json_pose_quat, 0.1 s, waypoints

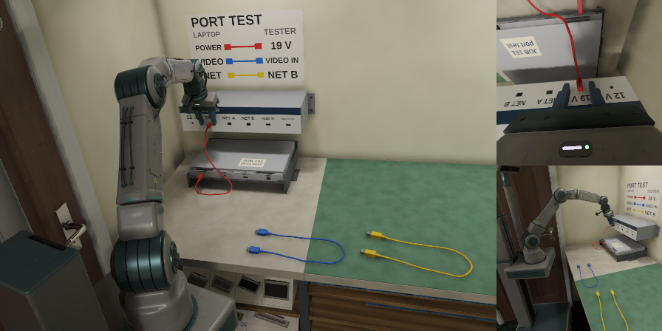R 705 271 224, 37 10 -92, -24 97 1, 36. Camera -370 -529 781, 74 45 -49, 47 -88 -9
{"arm": {"position": [0.705, 0.271, 0.224], "rotation": [0.195, -0.115, 0.974, 0.027], "gripper": 0.036}}

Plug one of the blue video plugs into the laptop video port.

{"arm": {"position": [0.694, 0.263, 0.243]}}
